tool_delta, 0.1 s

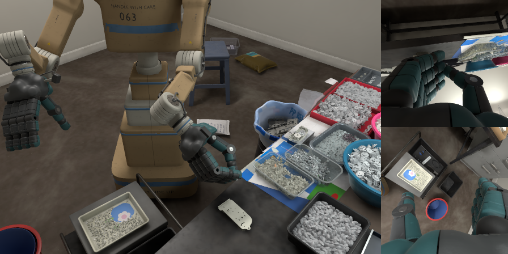R -451 592 707, 23 87 -43, -25 -37 -89, 156, tips 0 -96 181, 43 93 184, 14 93 184, -14 93 184, -43 93 184. L 114 660 599, 70 56 -44, 61 -16 77, 0, tips 0 10 178, 43 -9 182, 14 -9 182, -14 -9 182, -43 -9 182. Camera 1457, 0 63 78, 100 0 0

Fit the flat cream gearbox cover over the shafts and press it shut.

R500500500t500500500i500500500m500500500r500500500l500500500 L498502502499507490500t500498499i500501500m500501500r500501500l500501500
